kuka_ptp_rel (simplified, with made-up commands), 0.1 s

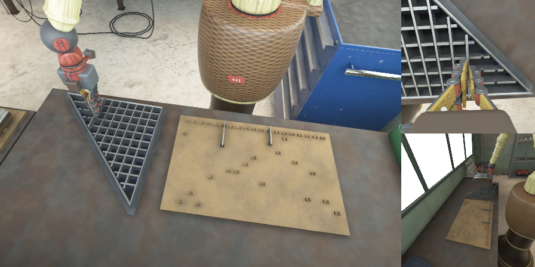R joints 48 35 42 75 1 28 -54, 425 -443 63, 0 0 -100, 9 -100 0, 3. Torso joints 384. Camera 856 15 714, -55 -11 -83, -26 97 4

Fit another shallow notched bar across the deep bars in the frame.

PTP_REL {A1 0.00, A2 0.10, A3 0.06, A4 -0.02, A5 0.00, A6 -0.15, A7 0.00}
GRIP(0.0)
